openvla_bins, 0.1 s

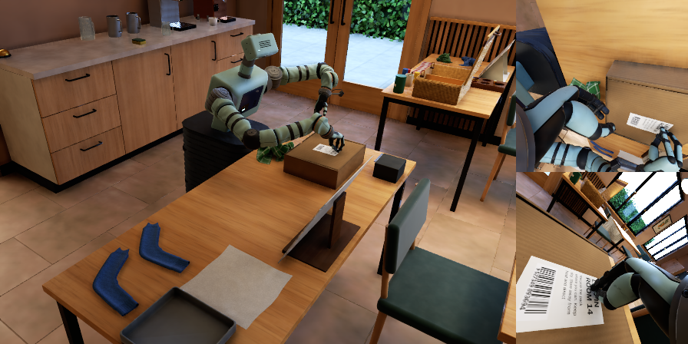R 364 -103 1917, 13 82 55, 90 -33 27, 0, tips 11 38 100, 21 41 105, 3 41 104. L 316 -276 2044, 3 76 -65, 62 -52 -58, 17, tips 13 -25 104, 18 -54 105, 4 -54 105. Base. Camera 968, 2 -87 -50

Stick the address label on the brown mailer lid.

128 128 128 128 128 128 0 128 128 128 128 127 128 128 128 128 128 128 128 128 128 128 54 128 128 128 128 128 128 128 128 128 128 128 128
